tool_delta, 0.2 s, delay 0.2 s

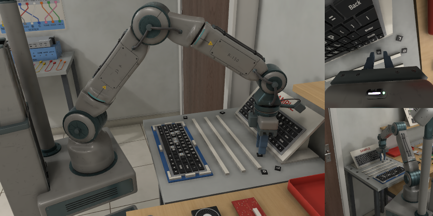R 282 486 690, 0 100 0, -13 0 -99, 26. Base. Camera 518, -2 44 90, 100 5 0

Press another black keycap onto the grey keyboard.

R499500503500500500500 B500500500
